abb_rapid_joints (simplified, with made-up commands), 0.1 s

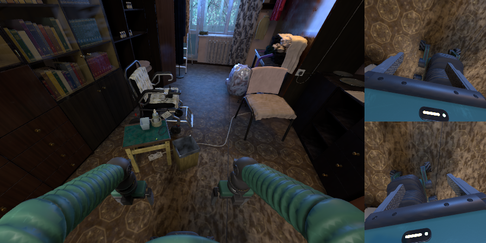R joints -13 -7 -11 138 -2 49 3, 311 -192 738, 0 0 -100, 0 -100 0, 110. L joints 4 -7 5 138 1 49 1, 311 189 738, 0 0 -100, 0 -100 0, 110. Torso joints 364. Base. Head 0 41. Camera 112 -1 1360, 75 0 -66, 0 -100 0
T_ROB_R: MoveAbsJ [-12.6,-7.3,-10.6,138.5,-1.7,48.7,3.1], v10, fine, tool0;
T_ROB_R: g_MoveTo 110.0;
T_ROB_L: MoveAbsJ [3.5,-7.1,5.0,138.5,0.9,48.6,0.8], v10, fine, tool0;
T_ROB_L: g_MoveTo 110.0;
Set_torso [364.3];
Set_base [0.0,0.0,0.0];
Set_head [-0.1,41.2];

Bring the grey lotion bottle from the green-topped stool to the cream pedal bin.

T_ROB_R: MoveAbsJ [-12.6,-7.1,-10.6,138.3,-1.7,48.7,3.1], v100, fine, tool0;
T_ROB_L: MoveAbsJ [3.6,-6.9,4.9,138.4,0.9,48.6,0.8], v100, fine, tool0;
Set_base [20.6,4.9,-0.1];
Set_head [0.0,41.2];
